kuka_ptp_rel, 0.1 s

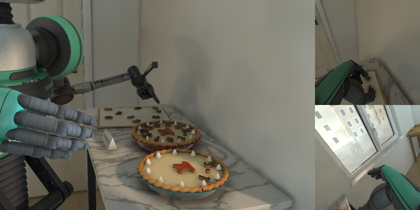R joints -10 43 42 134 -96 61 -124, 420 -284 327, 35 85 -39, 93 -35 7, 96, tips 15 -12 123, 21 106 124, 4 106 125, -13 107 122, -28 104 102. L joints -34 31 64 99 12 -66 100, 158 795 74, 49 36 -80, 59 -80 0, 20, tips 15 -22 125, 15 -72 125, 7 -44 74, -10 -40 66, -22 -39 60. Torso joints 307. Base. Camera 704 -653 473, -34 90 -27, 93 36 3

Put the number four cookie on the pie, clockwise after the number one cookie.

R: PTP_REL {A1 0.05, A2 0.06, A3 0.03, A4 0.01, A5 0.02, A6 0.03, A7 0.07}
L: PTP_REL {A1 3.11, A2 2.20, A3 -3.03, A4 -1.72, A5 -3.77, A6 -6.25, A7 5.62}
L: GRIP(20.5)
